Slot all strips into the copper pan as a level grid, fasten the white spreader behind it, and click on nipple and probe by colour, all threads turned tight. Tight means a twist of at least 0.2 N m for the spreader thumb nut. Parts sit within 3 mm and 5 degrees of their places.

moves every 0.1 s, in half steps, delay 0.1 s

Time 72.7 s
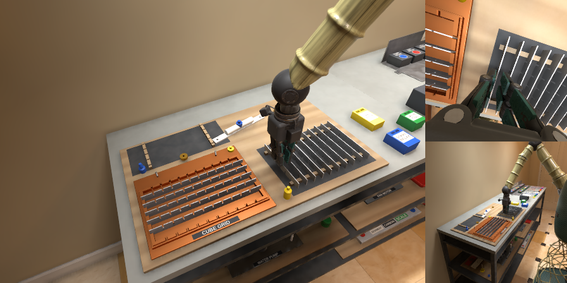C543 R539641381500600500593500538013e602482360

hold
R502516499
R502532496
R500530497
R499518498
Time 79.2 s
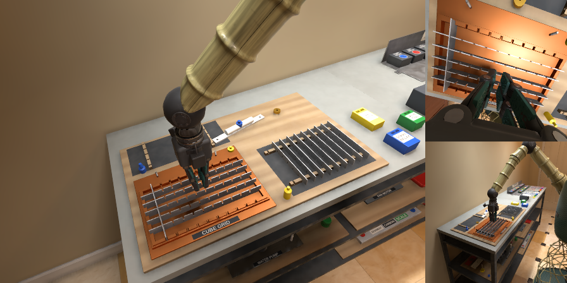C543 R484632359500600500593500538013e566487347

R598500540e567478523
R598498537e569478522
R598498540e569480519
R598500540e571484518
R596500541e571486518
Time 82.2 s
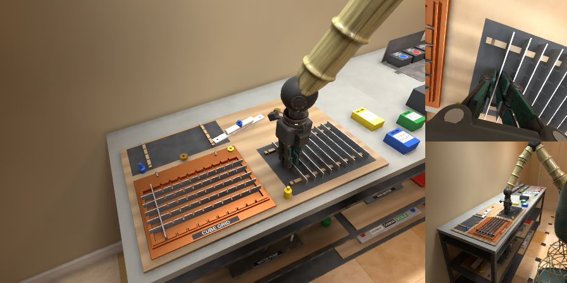C543 R546646382501600500592499539013e601484361

R499500498500500500487
hold
hold
hold
R500496500e509500505
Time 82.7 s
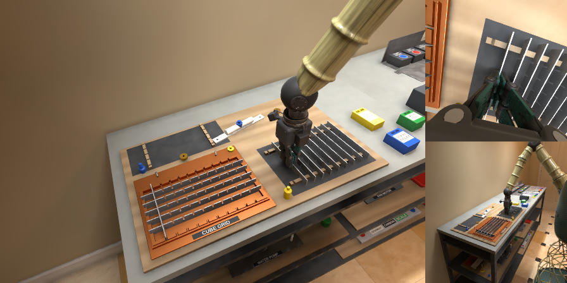C543 R545646382501600500592499539001e601484361

R500474500e527490499
R493450498e537480486
R468440485
R438442473
R413462464
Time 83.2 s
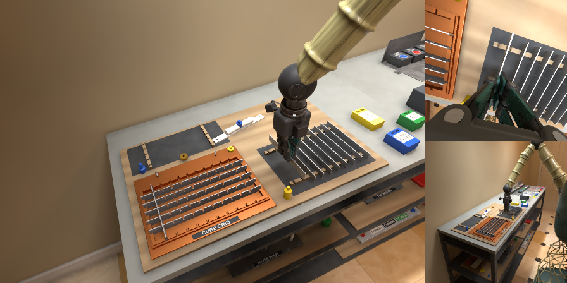C543 R539635380501600500592499539001e605479357

R400484462e438504486
R398498458e429512490
R398500458
R398500458
R397500457
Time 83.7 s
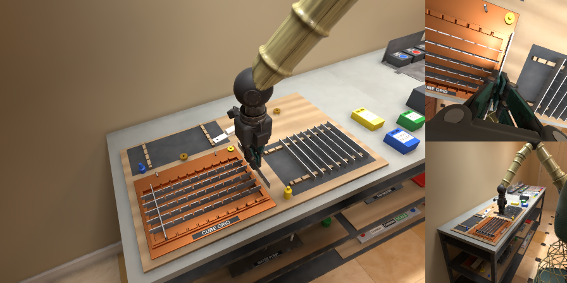C543 R514633370502600500592498539001e589481353

R395500458e429522485
R398500458
R399500460500502503500
R398500458
R398500458e433530479
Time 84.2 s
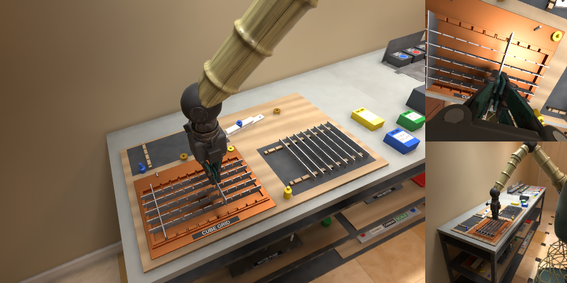C543 R483633358501600501593499538001e564488345

R398502458
R402508460498500501500
R412512463
R435518473
R462522484
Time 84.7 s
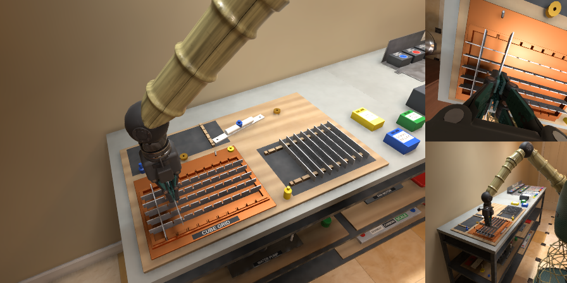C543 R458636349502600500593498538001e546497339

R483514495
hold
hold
R502498499
hold
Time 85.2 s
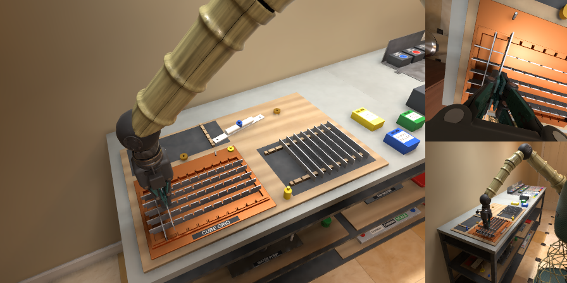C543 R456638348501600500593499538001e544499339

hold
hold
R503498500
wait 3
R500506500
R500514500501500502500e497506502
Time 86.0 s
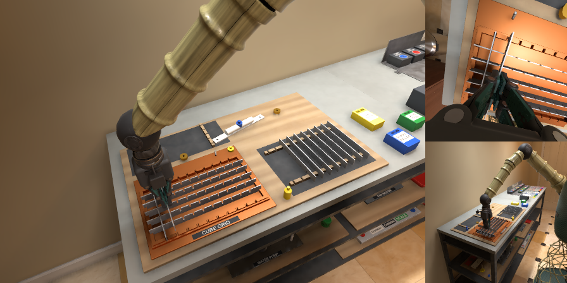C543 R456638348501600500593499538001e544499339

R500526500505500503500e489508496
R502532499505500503500
R502524496504500502500
R500510497
R500508500498500497500
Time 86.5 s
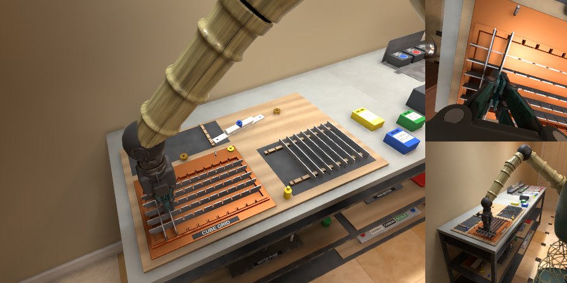C543 R456644348499600503593500538001e542501338

R501512502493500498500
R500512503
R500504500499500498500
hold
R500502500
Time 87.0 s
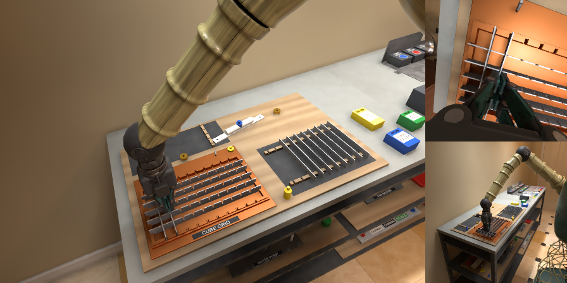C543 R456646348500600500592500538001e541503341

R500502500500500500510
R500502500500500500507
hold
hold
hold
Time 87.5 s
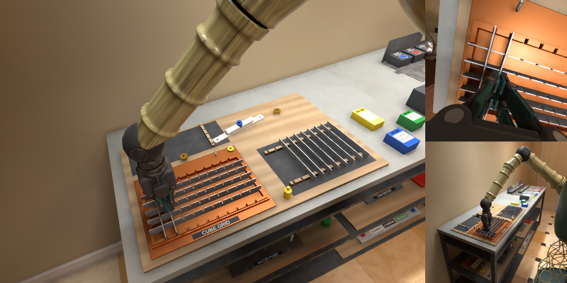C543 R456646348501600501592499538009e541503340

hold
R502496499
R506476501
R512456506
R538444516
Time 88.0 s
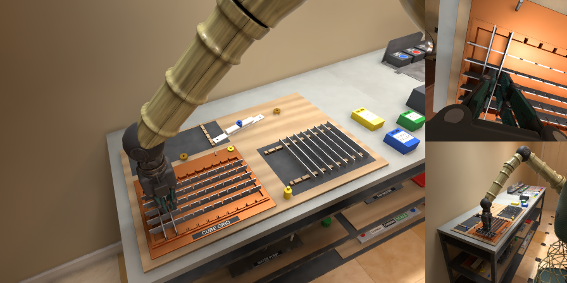C543 R457643348501600501592499538013e544500340

R567446526
R584460535e577454526
R592478539
R596492541
R598498540
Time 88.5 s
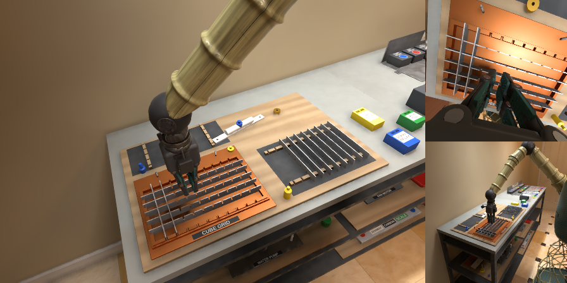C543 R477632356500600501592500538013e563488345

R598500540e568476528
R598500540e571480528
R598500540e571482525
R597498538
R597498538
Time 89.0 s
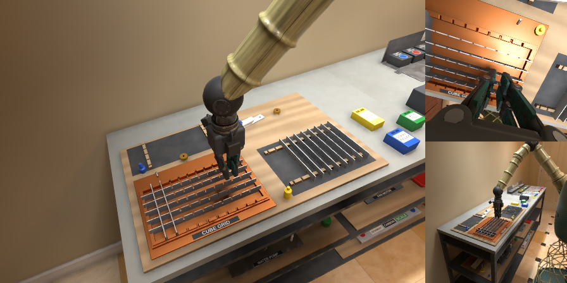C543 R502632366500600500592500538013e579483351

R598500540
R599500541e576488519
R598500540e577492520
R598502540
R595506539
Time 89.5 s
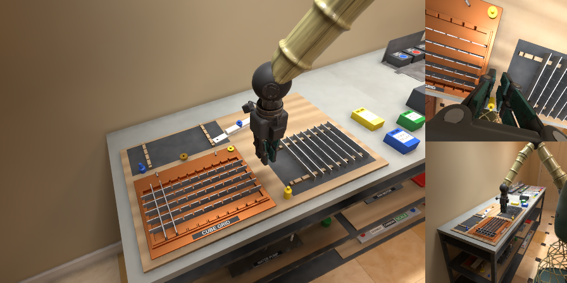C543 R529632376500600500592500538013e600480356

R588516537
R579526532e545508518
R553532522
R526532510
R508520504
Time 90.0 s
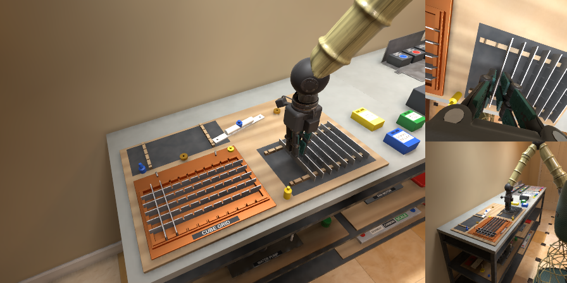C543 R551638385500600500592500538013e615481360

hold
hold
R499518498
R497534500
R497530500500502500500
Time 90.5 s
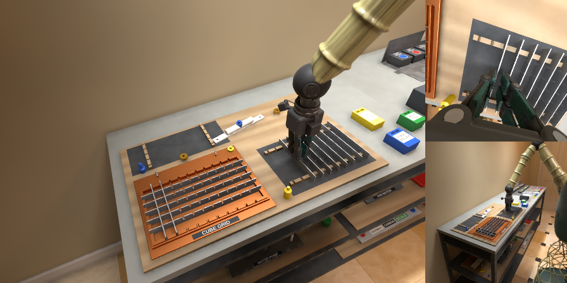C543 R552643385501600500592500538013e610483362

R499516498
R502506499500500500500
hold
hold
R499500498500500500487
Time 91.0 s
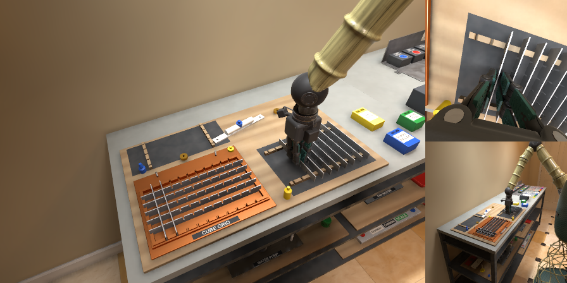C543 R552646385501600500593500538013e608484363

hold
hold
hold
R500494500
R500474500
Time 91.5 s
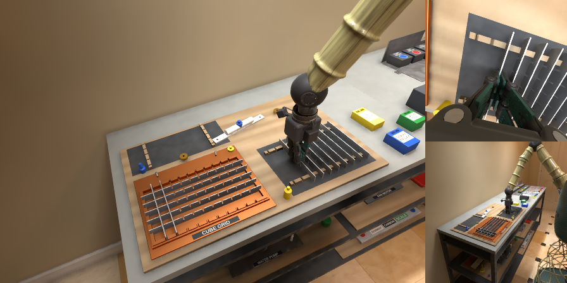C543 R552646385501600500593500538001e608484363

R495452497e535480483
R469440484e521478475
R438442473e492480473
R411462466e455490479
R399484460e432500485
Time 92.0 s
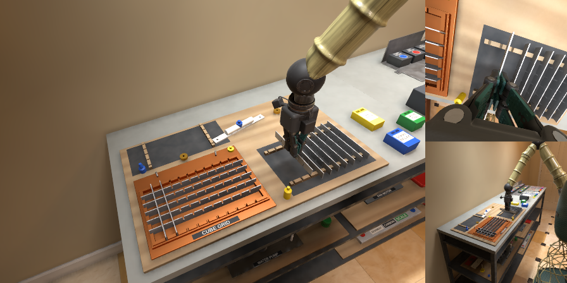C543 R543633382501600500593499538001e607479357

R398498458e423508487
R398500458e423512487
R398500458e423514487
R398500458e424516484
R397502457e425518483
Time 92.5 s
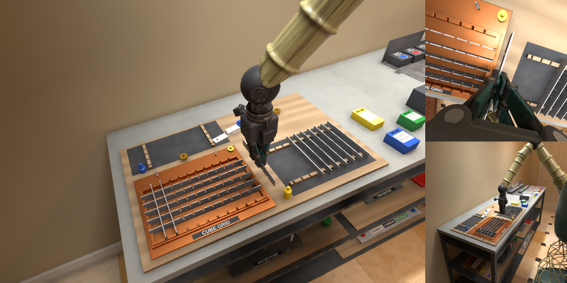C543 R518633372501600500593499538001e590481353

R398500458e427520482
R398500458e428522480
R398500458e430524479
R398500458e430526476
R398502458e430528476
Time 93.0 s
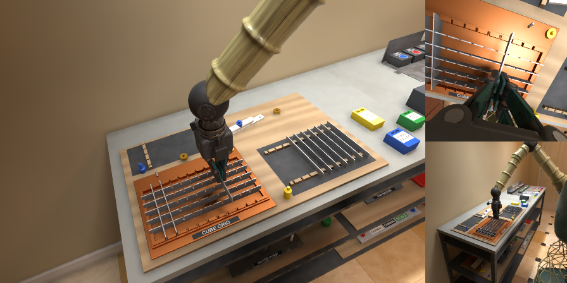C543 R487633360502600500593499538001e565488347

R402506460e432532475
R410512464e437534479
R436518474e450530486
R459520484e465522492
R484514492
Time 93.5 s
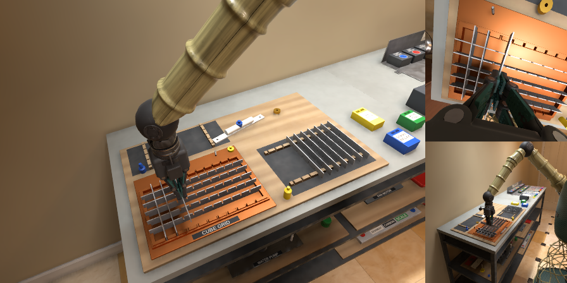C543 R464636351501600500593499538001e549496342

hold
hold
R501498502
hold
R500500500
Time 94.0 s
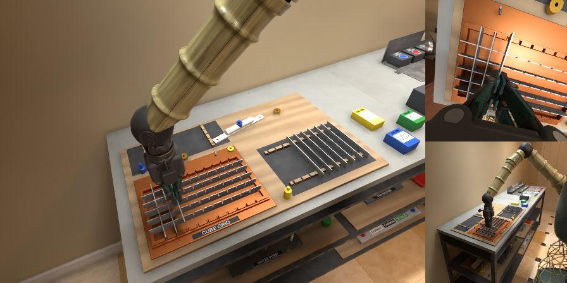C543 R463637351501600500593499538001e549497342

R500504500
R500510500501498502500
R502520499504498502500
R502530499504500502500
R500528497504500502500
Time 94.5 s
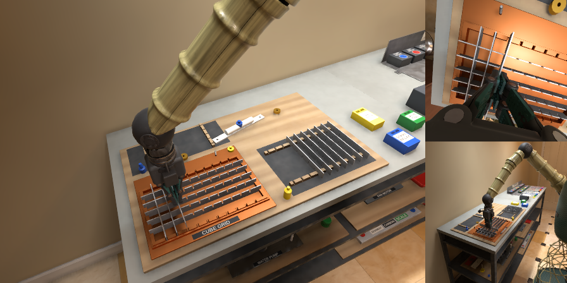C543 R463641351500600502592499538001e546498340

R500516497
R502508499500500500500
R501510502496502498500
R500512503495500497500
R498506501496500498500
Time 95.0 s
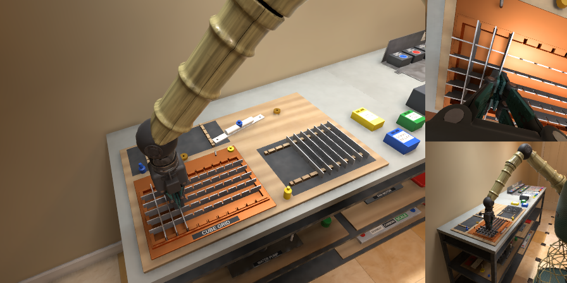C543 R463645351500600501592499538001e545501342

R500502500
hold
hold
R502502499500500500510
R502502499500500500507
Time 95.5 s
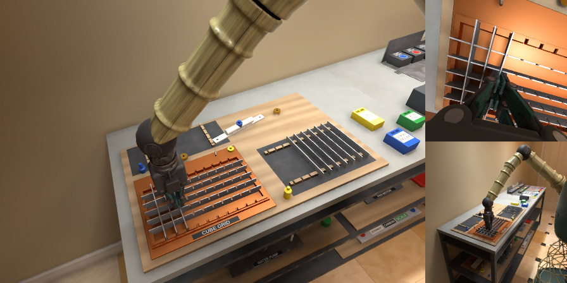C543 R463646351501600500592499538001e545501342

hold
hold
R500488500
R500466500
R521452507e537470504
